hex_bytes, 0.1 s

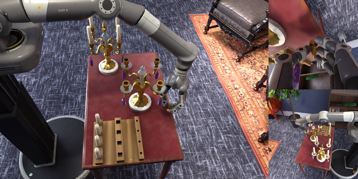R 197 835 574, -17 91 -39, 88 -4 -47, 15, tips 0 -18 175, 30 12 177, 0 20 178, -30 16 177. Base. Camera 917, 2 78 63, 100 -2 0

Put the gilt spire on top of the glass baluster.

83E8426A56F480B5F5FFF800800800800800800800800800800800800800800800
